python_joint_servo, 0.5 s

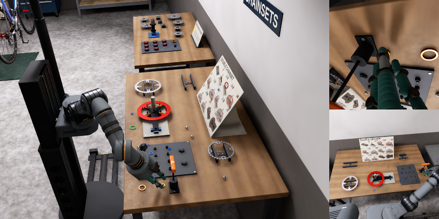R joints 70 -10 46 79 14 72 -40, 454 -457 47, 41 25 -88, -74 -47 -48, 29. Torso joints 718. Base. Camera 448 -1403 1070, 4 82 -57, 100 -8 -5
arm.servo_j([1.224, -0.172, 0.803, 1.372, 0.237, 1.253, -0.703])
arm.gripper.move(0.029)
torso.move(0.718)
base.move(0.000, 0.000, 0.000)

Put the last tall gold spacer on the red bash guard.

arm.servo_j([1.202, -0.181, 0.817, 1.443, 0.306, 1.150, -0.701])
